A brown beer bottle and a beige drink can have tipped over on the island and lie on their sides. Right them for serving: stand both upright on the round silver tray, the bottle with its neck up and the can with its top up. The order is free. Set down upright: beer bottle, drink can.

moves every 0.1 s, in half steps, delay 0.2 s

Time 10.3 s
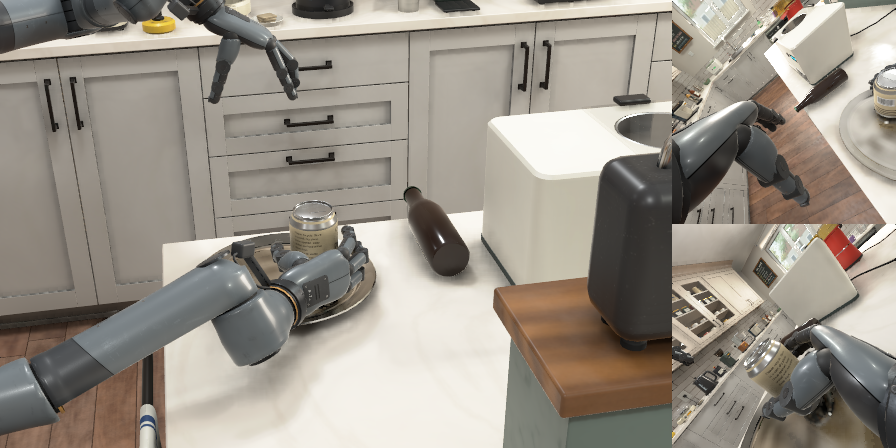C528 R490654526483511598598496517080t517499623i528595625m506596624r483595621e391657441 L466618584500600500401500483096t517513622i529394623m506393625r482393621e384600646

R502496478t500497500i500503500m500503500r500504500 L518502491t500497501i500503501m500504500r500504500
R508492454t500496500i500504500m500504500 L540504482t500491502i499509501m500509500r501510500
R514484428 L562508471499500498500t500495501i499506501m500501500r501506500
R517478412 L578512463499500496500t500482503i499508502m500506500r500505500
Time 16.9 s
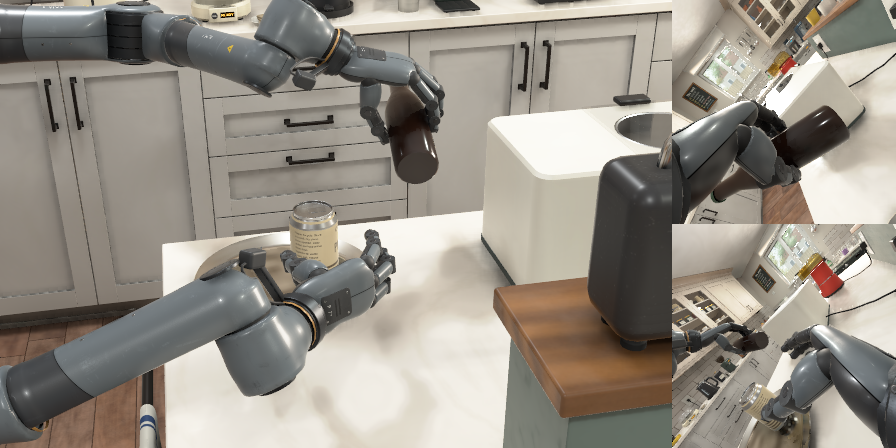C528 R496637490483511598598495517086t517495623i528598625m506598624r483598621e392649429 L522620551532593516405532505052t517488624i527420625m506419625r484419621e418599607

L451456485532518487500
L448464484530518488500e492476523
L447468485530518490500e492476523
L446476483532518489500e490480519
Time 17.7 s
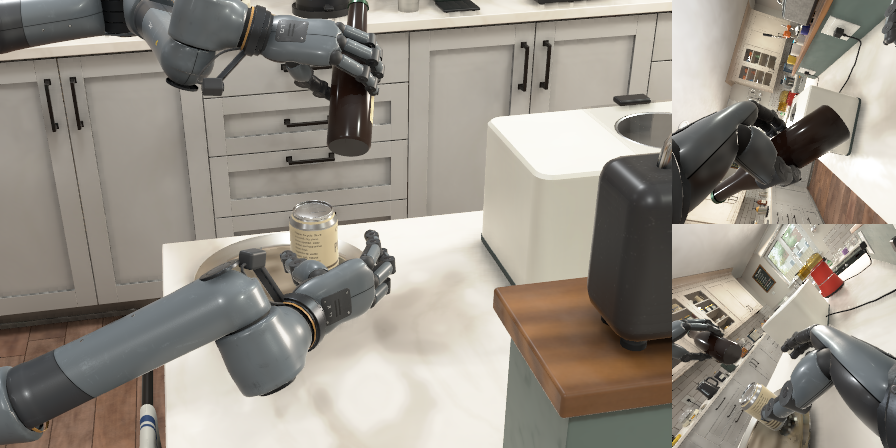C528 R496637490483511598598496517086t517495623i528598625m506598624r483598621e392649429 L501604545557570544419537546052t517488624i527420625m506419625r484419621e414591617

L445504487530516490500
L447512487532516487500
L449518486532518487500
L452524487530518488500
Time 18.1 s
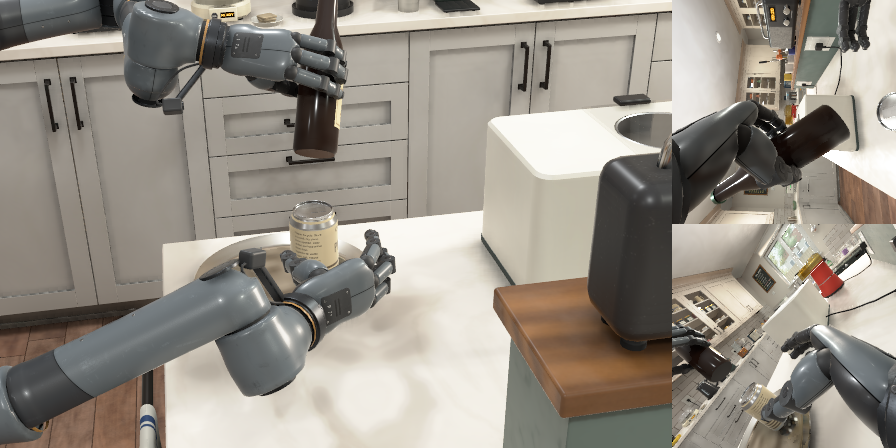C528 R496637490483511598598495517086t517495623i528598625m506598624r483598621e392649429 L490604543568554550429531564052t518488624i527420625m506419625r484419621e412588621

L452530489530516488500e494498511
L455536490530516488500e495498509
L458542491532516487500
L458556491532516489500
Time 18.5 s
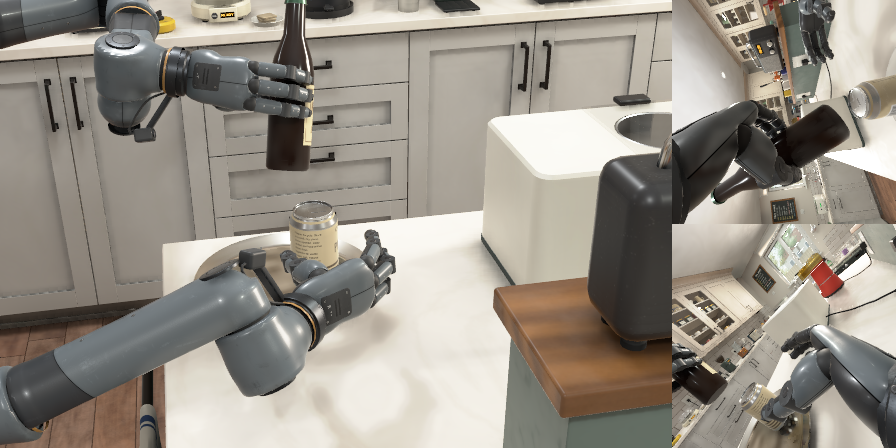C528 R496637490483511598598495517086t517495623i528598625m506598624r483598621e392649429 L480609540579535550442521578052t518488624i527419625m506419625r484419621e410589623

L457570489530516490500
L460584490524514490500e503530497
Re500498496 L465596494519512493500e505538491
L476596494512506497500e506548487
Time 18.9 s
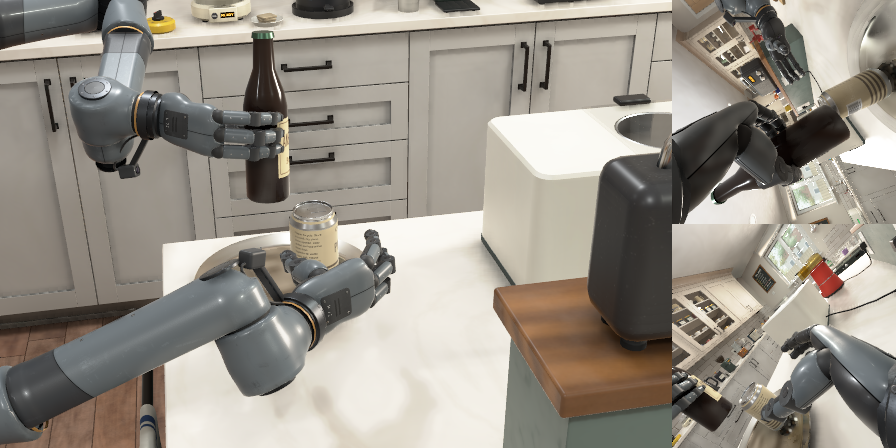C528 R496637490483511598598495517086t517495623i528598625m506598624r483598621e392649429 L471620538588516545453506588052t518488624i527419625m506419625r484419621e410592624

L483588496504502499500e506546483
L489574500e503542486
L496548500501500502500e501528491
L497524499501500502500e500514496
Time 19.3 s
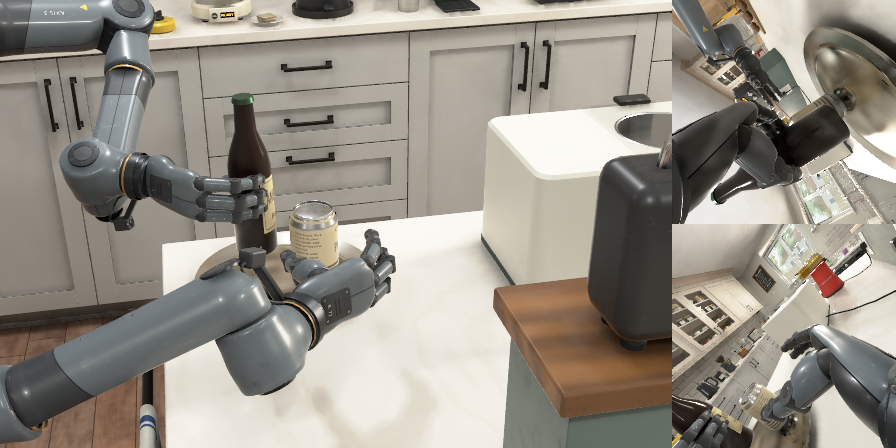C528 R496637490483511598598495517086t517495623i528598625m506598624r483598621e392648429 L466641536591508541458500591052t518488624i527419625m506419625r484419621e411602621

Le501502497
hold
hold
hold
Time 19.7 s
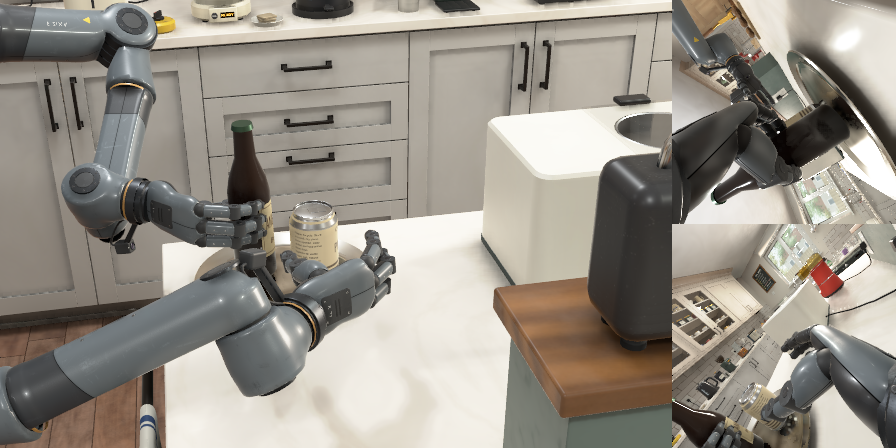C528 R496637490483511598598496517086t517495623i528598625m506598624r483598621e392649429 L465648536591509541458500591052t518488624i527419625m506419625r484419621e411606620

Lt501460489r500505500
hold
hold
L498496501
hold
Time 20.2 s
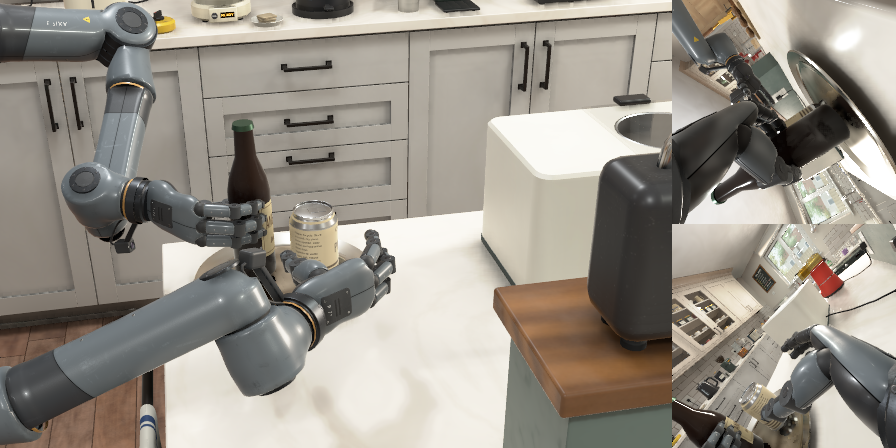C528 R496637490483511598598495517086t517495623i528598625m506598624r483598621e392649429 L465648536591509541458500591052t517488624i527419625m506419625r484419621e411606620

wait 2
L500500500
L500504500
L498508501
L498508501
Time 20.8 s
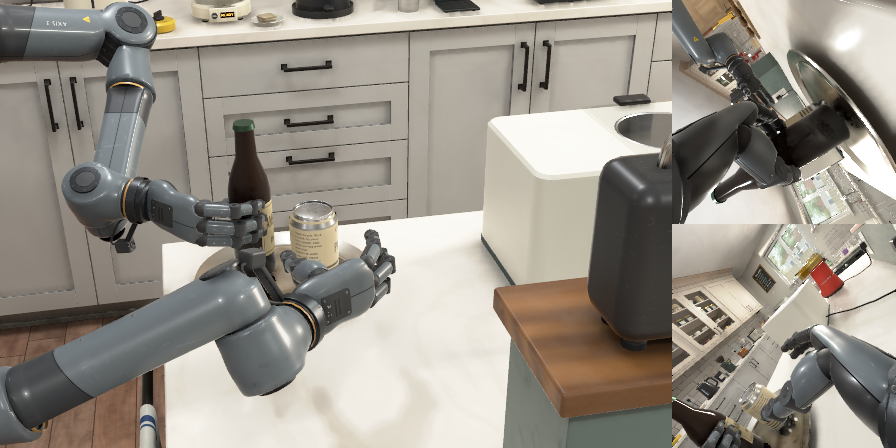C528 R496637490483511598598495517086t517495623i528598625m506598624r483598621e392649429 L466648536591509541458500591052t517488624i527419625m506419625r484419621e411606620

L498506501
L497506499
L497508499
L498496501
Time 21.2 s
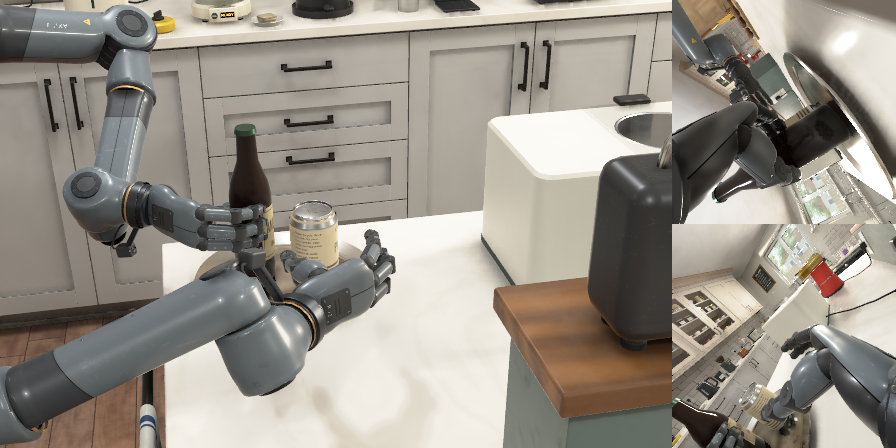C528 R496637490483511598598495517086t517495623i528598625m506598624r483598621e392649429 L466649537591509541458500591052t516488624i527419625m506419625r484419621e411607620

hold
L500498500
hold
hold
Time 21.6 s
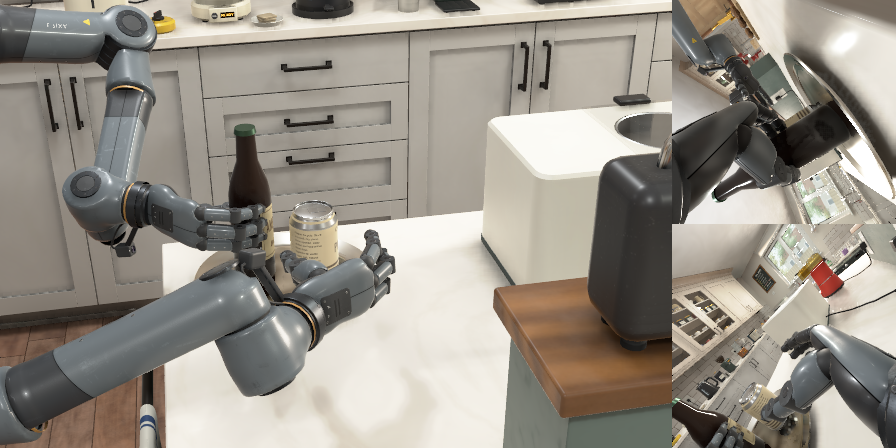C528 R496637490483511598598495517086t517495623i528598625m506598624r483598621e392649429 L465649537591509541458500591052t516488624i527419625m506419625r484419621e411607620

hold
Lt502477496i499513498m500507499r500503500
Lt500498500i500501500m500501500r500501500
Lt500501500i500499500m500499500r500499500
Lt499501500i500498500m500498500r500498500
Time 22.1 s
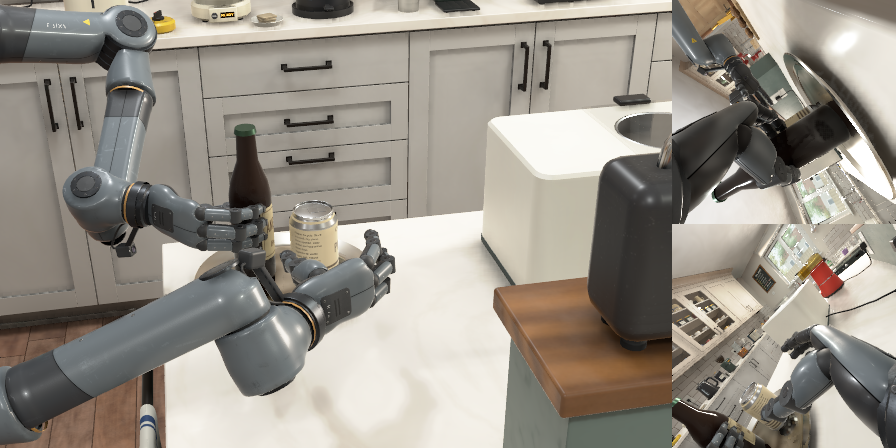C528 R496637490483511598598495517086t517495623i528598625m506598624r483598621e392649429 L466649537591509541458500591052t516488624i527419625m506419625r484419621e411607620

Lt499501500i500498500m500498500r500497500
Lt500501500i500498500m500497500r500497500
Lt500508499i501493500m500493500r499492500
Lt500509500i501491500m500490500r499490500
L500502500t500506500i501494500m500494500r499494500
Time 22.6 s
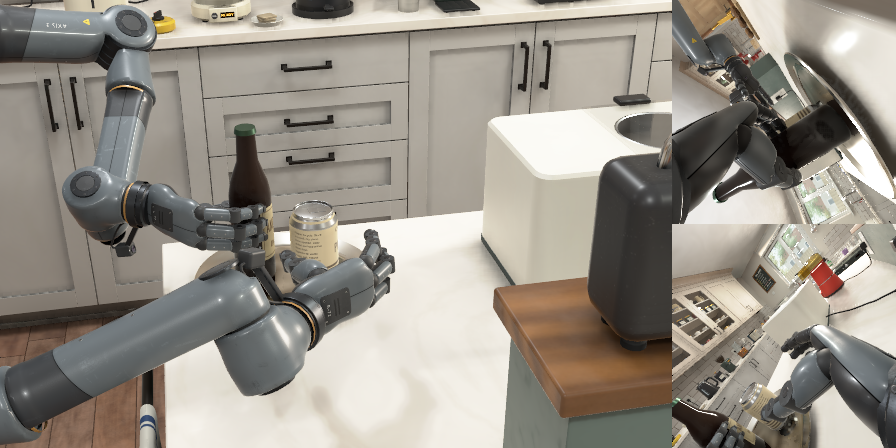C528 R496637490483511598598495517086t517495623i528598625m506598624r483598621e392649429 L465649537591509541458500591058t516491624i527417625m506416625r484416621e411607620

Li500498500m500498500r500499500
L492500497t501503500i500496500m500497500r500498500
L476496488r500497500
L458492480i500497500
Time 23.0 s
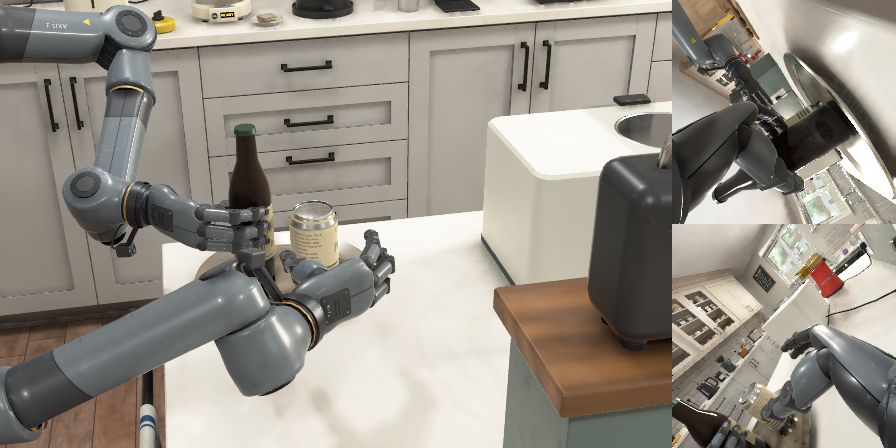C528 R496637490483511598598495517086t517495623i528598625m506598624r483598621e392649429 L465649537591509541458500591074t516499624i528409625m506408625r483408621e411607620

L440486472e509516479
L429480468e511518474
L423472464e514520464
L428464466e514518460
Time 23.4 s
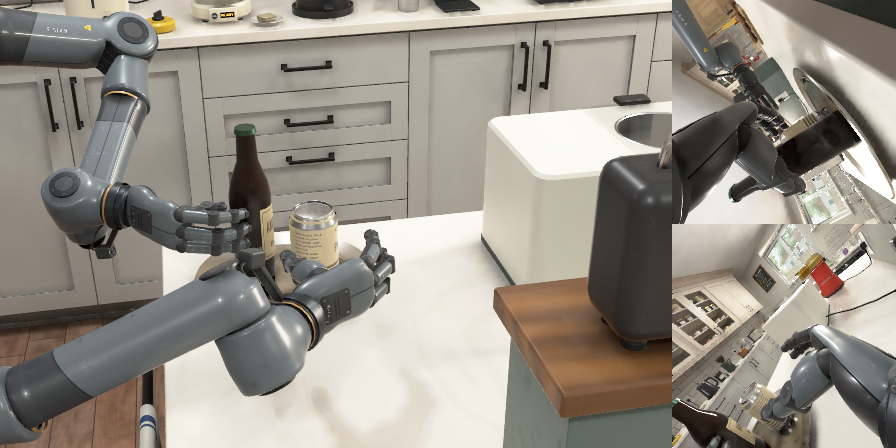C528 R496637490483511598598495517086t517495623i528598625m506598624r483598621e392649429 L457648533591509541459500591080t517502623i528405625m506406625r483405621e412609617

L439460471
L453462478
L468468485
L481478490
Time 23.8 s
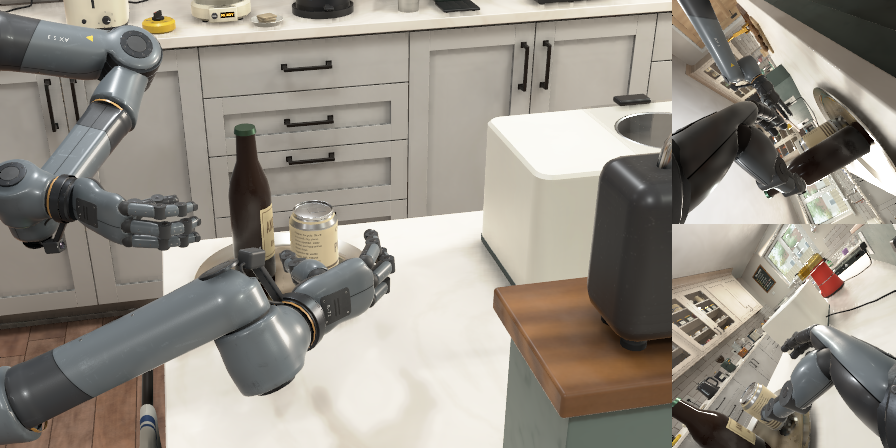C528 R496637490483511598598495517086t517495623i528598625m506598624r483598621e392649429 L442640526591509541459500591080t517502623i528405625m506405625r483405621e414613610

L492488497
hold
hold
L500500500
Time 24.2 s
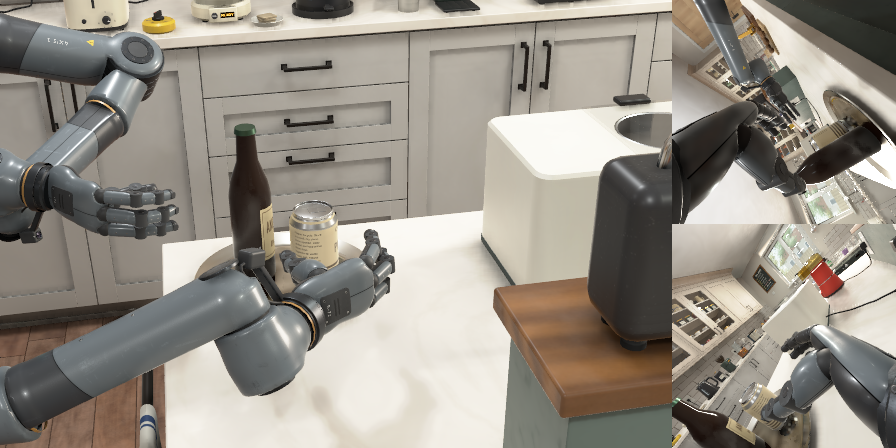C528 R496637490483511598598495517086t517495623i528598625m506598624r483598621e392649429 L437635523591509541459500591080t517502623i528405625m506405625r483405621e415614606

hold
hold
hold
L499502498
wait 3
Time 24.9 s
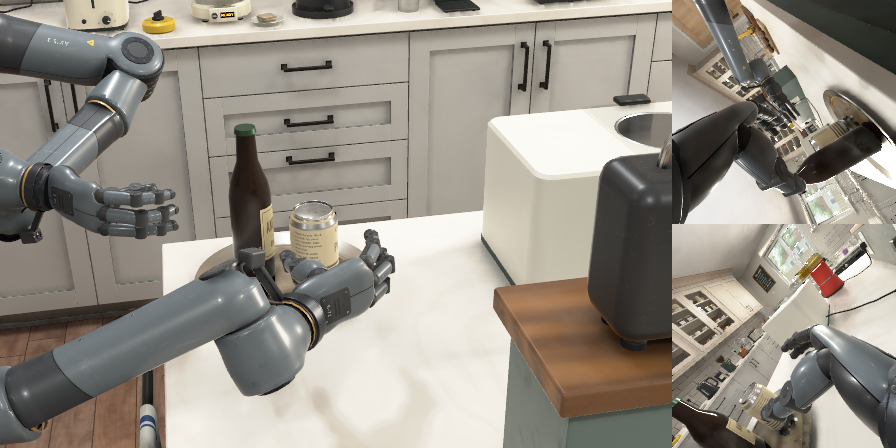C528 R496637490483511598598495517086t517495623i528598625m506598624r483598621e392649429 L437636523591509541458500591080t517502623i528405625m506405625r483405621e415614606

hold
hold
hold
hold
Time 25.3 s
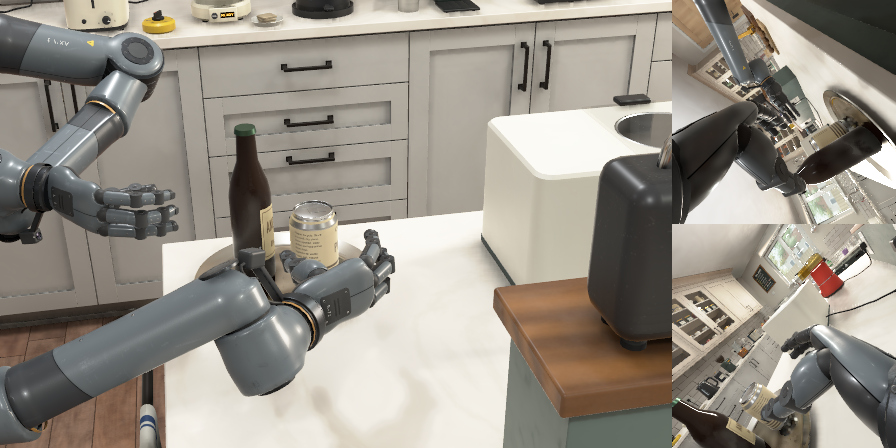C528 R496637490483511598598495517086t517495623i528598625m506598624r483598621e392649429 L437636523591509541458500591080t517502623i528405625m506405625r483405621e416614606

hold
hold
hold
hold
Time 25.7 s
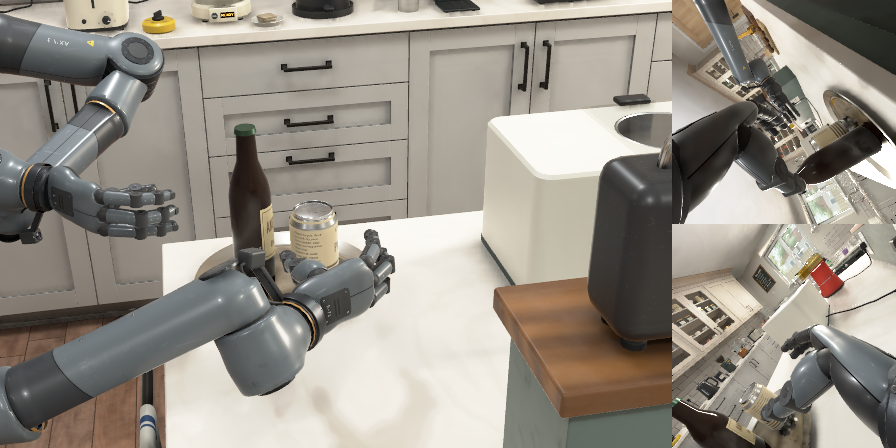C528 R496637490483511598598495517086t517495623i528598625m506598624r483598621e392649429 L437636523591509541458500591080t517502623i528405625m506405625r483405621e416614606

done
